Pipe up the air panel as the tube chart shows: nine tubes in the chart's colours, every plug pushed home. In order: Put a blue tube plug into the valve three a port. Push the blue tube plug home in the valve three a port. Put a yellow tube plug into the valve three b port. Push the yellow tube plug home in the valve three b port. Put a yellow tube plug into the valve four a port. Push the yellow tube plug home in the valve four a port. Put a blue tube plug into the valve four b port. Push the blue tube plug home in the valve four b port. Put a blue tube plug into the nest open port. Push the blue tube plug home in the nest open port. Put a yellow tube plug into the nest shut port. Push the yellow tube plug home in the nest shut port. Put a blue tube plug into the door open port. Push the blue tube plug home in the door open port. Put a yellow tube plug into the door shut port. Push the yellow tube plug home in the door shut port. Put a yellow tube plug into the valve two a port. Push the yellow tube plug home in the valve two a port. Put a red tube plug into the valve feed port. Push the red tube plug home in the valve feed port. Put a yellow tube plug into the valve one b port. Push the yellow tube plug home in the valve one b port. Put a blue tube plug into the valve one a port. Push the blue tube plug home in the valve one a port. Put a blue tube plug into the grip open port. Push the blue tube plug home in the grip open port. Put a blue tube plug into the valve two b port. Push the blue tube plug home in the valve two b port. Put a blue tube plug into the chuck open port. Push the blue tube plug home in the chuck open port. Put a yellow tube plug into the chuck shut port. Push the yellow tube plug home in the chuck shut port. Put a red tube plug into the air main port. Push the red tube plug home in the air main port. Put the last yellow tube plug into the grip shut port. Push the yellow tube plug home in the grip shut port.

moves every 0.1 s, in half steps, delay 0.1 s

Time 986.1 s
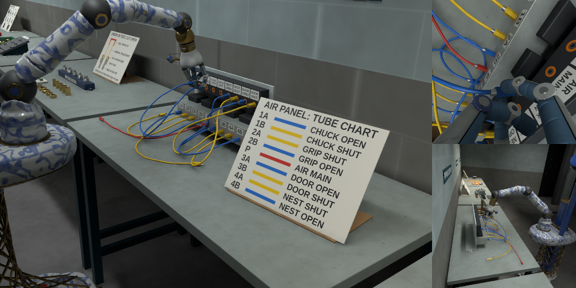C522 R486603667522596517578472556018t500528601i508499641m485503646e409534606

R513514506
hold
R500500500499500498500
hold
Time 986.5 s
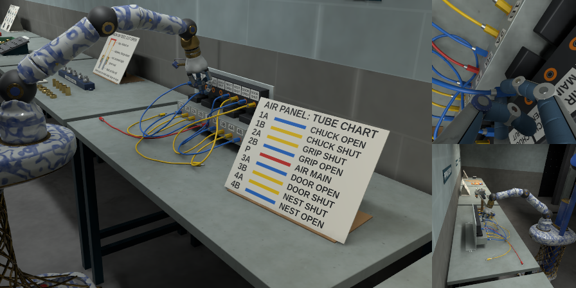C522 R489607669523596517578471556018t500528601i508499641m485503646e411538608

R502500499
R510498499502500499500
R518496498
R522496501502500499500
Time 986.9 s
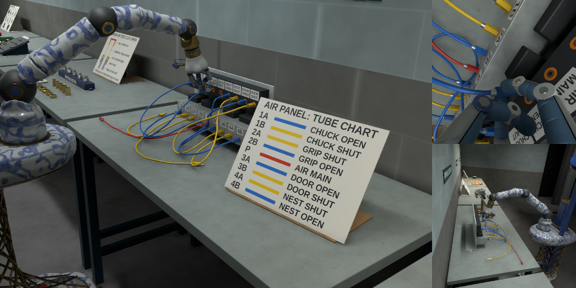C522 R491607669524595518577470556018t500528601i508499641m485503646e412539609

R518498504501500497500
R511498502
hold
R500500500
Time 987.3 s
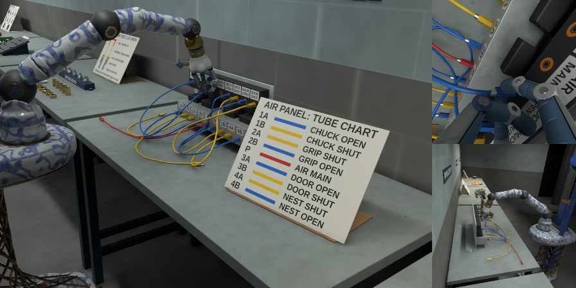C522 R494606669525595518577469556018t500528601i508499641m485503646e413541610

hold
hold
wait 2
R501498502
hold
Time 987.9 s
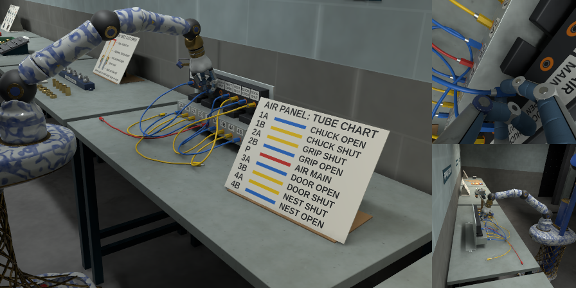C522 R494606669525595518577469556018t500528601i508499641m485503646e413541610

R501500502
R501500504
R503498503
R503498503
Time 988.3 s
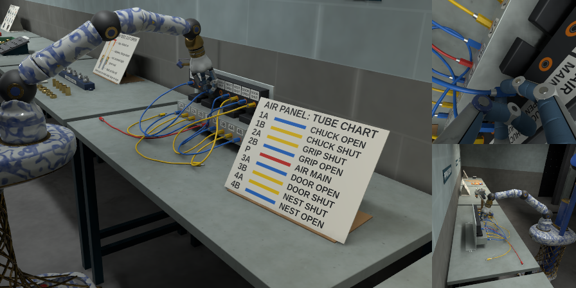C522 R494606670525595518577469556018t500528601i508499641m485503646e414542610

R503500503
hold
hold
hold
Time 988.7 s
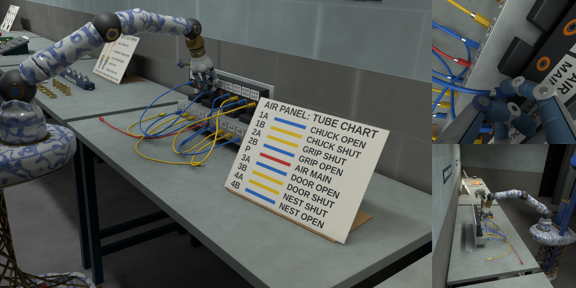C522 R495606671525595518577469556018t500528601i507498640m484503646e414543611

hold
R500498500
hold
hold
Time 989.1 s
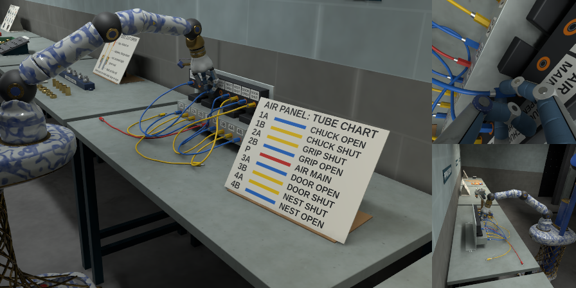C522 R495606671525595518577469556018t500528601i507498640m484504646e414543611

hold
hold
hold
hold
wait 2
